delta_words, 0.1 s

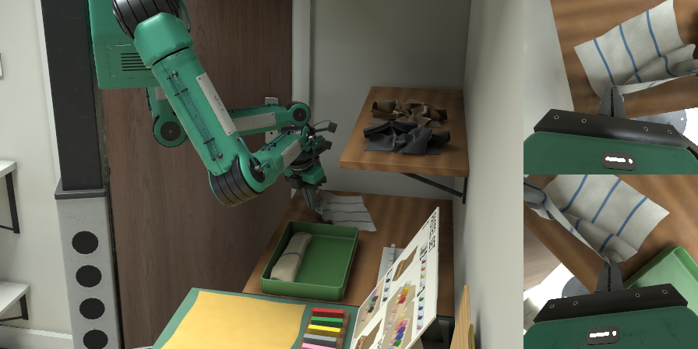R 132 758 1783, 25 95 20, 69 -3 -72, 2. L 166 754 1957, 32 94 -14, -55 6 -84, 2. Base. Camera 1629, 0 35 94, 100 1 0

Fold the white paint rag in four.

R left 14 down 9 away 3 cw 1 tipleft 1 close 2 L left 7 down 9 away 1 tipleft 1 close 1 B500500500
